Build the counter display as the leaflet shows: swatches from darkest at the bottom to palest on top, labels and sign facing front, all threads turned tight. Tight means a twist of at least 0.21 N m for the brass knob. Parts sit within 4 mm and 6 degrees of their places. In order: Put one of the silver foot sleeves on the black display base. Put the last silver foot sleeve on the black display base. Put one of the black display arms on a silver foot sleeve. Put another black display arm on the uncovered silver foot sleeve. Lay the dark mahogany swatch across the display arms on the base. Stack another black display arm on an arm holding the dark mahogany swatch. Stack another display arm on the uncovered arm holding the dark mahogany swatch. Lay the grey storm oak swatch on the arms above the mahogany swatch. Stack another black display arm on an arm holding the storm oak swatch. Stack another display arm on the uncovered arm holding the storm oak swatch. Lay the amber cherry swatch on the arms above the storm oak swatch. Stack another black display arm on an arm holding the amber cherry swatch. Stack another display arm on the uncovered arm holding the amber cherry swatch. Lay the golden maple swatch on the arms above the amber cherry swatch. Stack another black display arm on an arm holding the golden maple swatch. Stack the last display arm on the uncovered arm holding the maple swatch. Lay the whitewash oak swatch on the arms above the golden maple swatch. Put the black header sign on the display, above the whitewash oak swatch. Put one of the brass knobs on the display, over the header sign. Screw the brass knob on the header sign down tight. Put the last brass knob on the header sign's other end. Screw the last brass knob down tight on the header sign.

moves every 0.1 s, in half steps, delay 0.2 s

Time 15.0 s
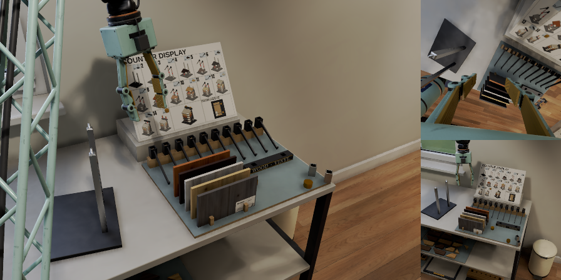C532 R461632501521597489565495576089e441503402

R610544522495484486500
R610542522495484486478
R610542522495484486500
R611542521495484486481
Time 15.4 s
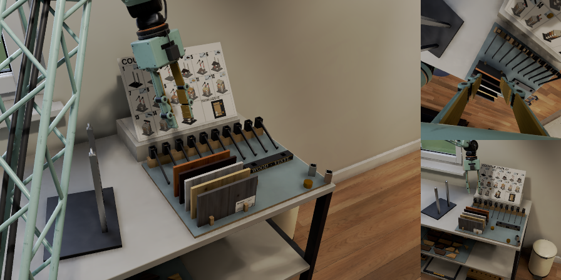C532 R483640505528595487557495582059e449509410

R610544522495486486500
R611544523495486486500
R610542522495484486500
R610542522497484488500
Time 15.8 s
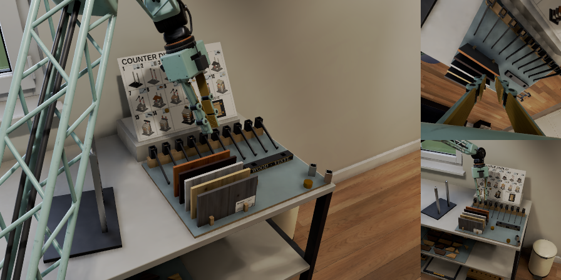C532 R506649509536592485548496588031e457517418

R610542522497486488500
R610544522497486488500
R610544522497486488500
R610542522498484486500
